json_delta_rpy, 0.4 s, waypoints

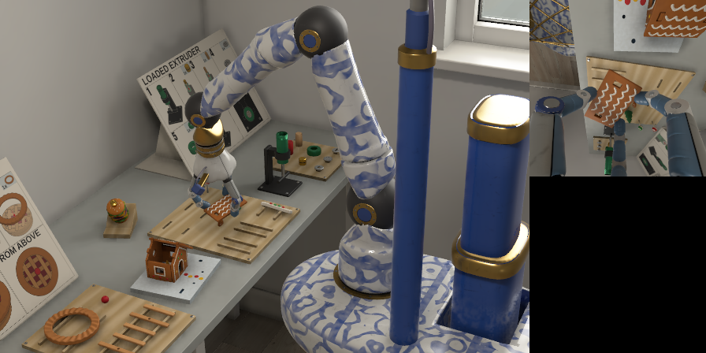R 440 -53 120, 3 -23 -97, 93 -35 11, 56, tips 0 -42 147, 27 19 145, -27 19 146. Base. Camera -475 1357 1085, 44 -76 -48, -88 -48 -4

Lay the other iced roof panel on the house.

{"arm": {"position": {"x": 11.5, "y": 39.7, "z": -0.3}, "rotation": {"roll": -5.4, "pitch": 7.5, "yaw": 23.9}, "grip": 0.29, "thumb": {"thumb_x": 0.0, "thumb_y": 11.6, "thumb_z": -2.1}, "index": {"index_x": -4.3, "index_y": -6.3, "index_z": -1.5}, "middle": {"middle_x": 4.4, "middle_y": -6.6, "middle_z": -1.6}}, "base": {"forward": 0.2, "left": -0.1, "turn_left": 0.0}}
